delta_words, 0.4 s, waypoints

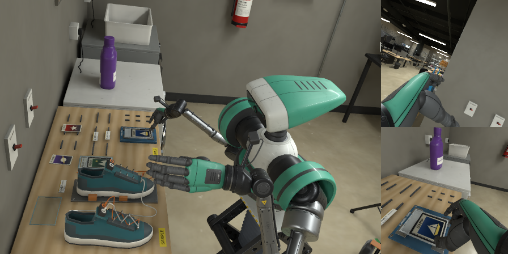R -47 994 1577, -48 87 -7, -11 2 99, 36, tips 15 12 124, 15 82 125, 6 44 74, -10 40 66, -21 39 60. L 29 552 730, -78 28 56, 62 39 68, 96, tips 15 12 123, 21 -106 124, 4 -106 125, -13 -107 122, -28 -104 102. Base. Camera 1062, 8 53 85, 99 -15 0

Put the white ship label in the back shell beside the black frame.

R left 24 up 11 near 27 ccw 7 close 18t500512500i500487500m500500500r500500500l500500500 L right 0 B500500500
